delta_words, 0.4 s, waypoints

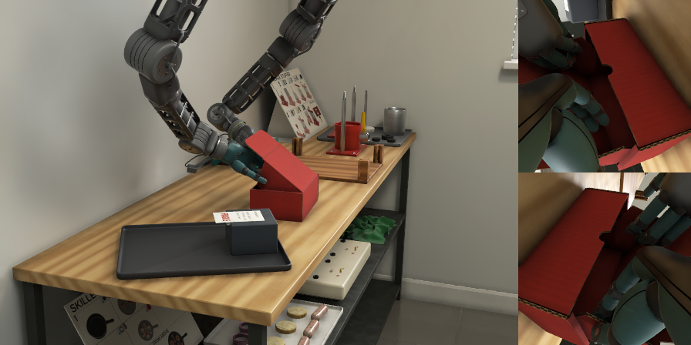R 20 484 1782, 74 50 -46, 49 7 87, 0, tips 14 33 124, 21 46 124, 4 49 123, -13 48 122. L 50 480 1959, 86 51 5, -3 -6 100, 66, tips 15 -3 124, 21 -84 126, 4 -85 126, -13 -88 122. Base. Camera 589, 0 25 97, 100 -1 0

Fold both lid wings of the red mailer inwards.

R right 0 tipaway 0t502511497i500496498m500500500r500498499 L left 28 up 15 away 48 tipaway 0 open 9t500502500i500492499m500492499r500495499 B500500500
